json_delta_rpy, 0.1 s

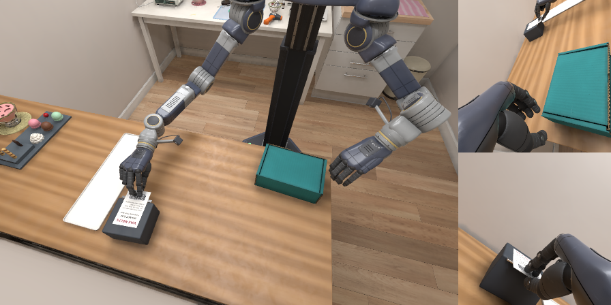R 763 -344 84, 70 12 -70, 69 13 71, 5, tips 15 34 125, 24 53 126, 6 54 126, -10 40 66, -21 39 60. L 524 233 154, 3 -3 -100, -66 75 -5, 30, tips 15 -24 125, 21 -69 126, 4 -69 126, -12 -70 122, -28 -72 109. Base. Camera 949 41 712, -55 -21 -81, -34 94 -1

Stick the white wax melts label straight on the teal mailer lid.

{"right": {"grip": 0.00, "thumb": {"thumb_x": 0.9, "thumb_y": 5.5, "thumb_z": -2.7}, "index": {"index_x": -1.0, "index_y": -2.2, "index_z": -0.5}, "middle": {"middle_x": 0.0, "middle_y": -2.6, "middle_z": -1.6}, "ring": {"ring_x": 0.1, "ring_y": 1.0, "ring_z": -2.1}, "little": {"little_x": -0.2, "little_y": 0.0, "little_z": -2.1}}}
